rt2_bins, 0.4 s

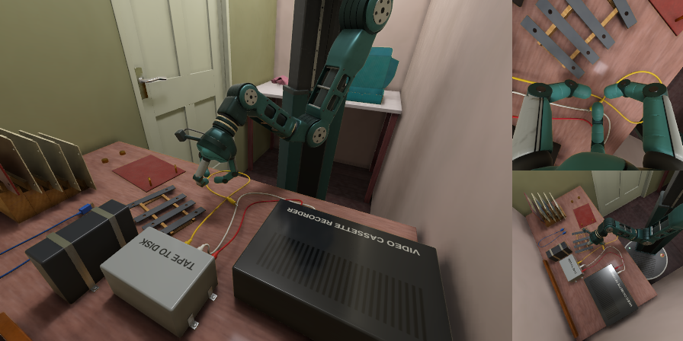R 172 -466 81, -12 -27 -96, -75 65 -9, 23, tips 0 -20 136, 17 10 137, -17 10 136. Base. Camera 716 -497 438, -82 25 -52, 29 96 1

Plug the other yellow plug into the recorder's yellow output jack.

0 109 137 110 134 184 132 216 128 128 128 128 128 128 128 128 128 128 128 128
